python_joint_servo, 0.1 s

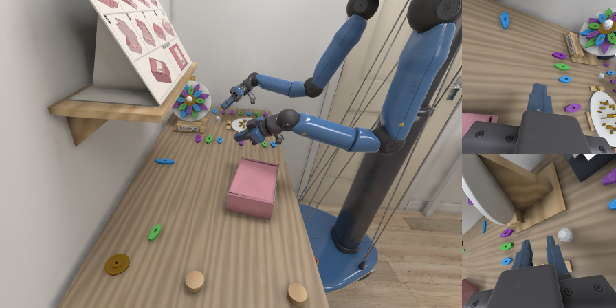R joints 29 12 81 48 -68 -26, 607 -329 93, 68 42 -60, 2 -83 -55, 26. L joints -8 -10 111 24 -51 -5, 527 86 129, 71 -41 -58, -25 -91 33, 0. Torso joints 717. Base. Camera 551 933 576, 0 -85 -53, -100 -4 7
right.servo_j([0.503, 0.201, 1.406, 0.846, -1.184, -0.447])
right.gripper.move(0.026)
left.servo_j([-0.132, -0.175, 1.929, 0.418, -0.882, -0.089])
left.gripper.move(0.000)
torso.move(0.717)
base.move(0.000, 0.000, 0.000)

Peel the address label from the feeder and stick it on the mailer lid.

right.servo_j([0.542, 0.234, 1.315, 0.926, -1.086, -0.310])
right.gripper.move(0.023)
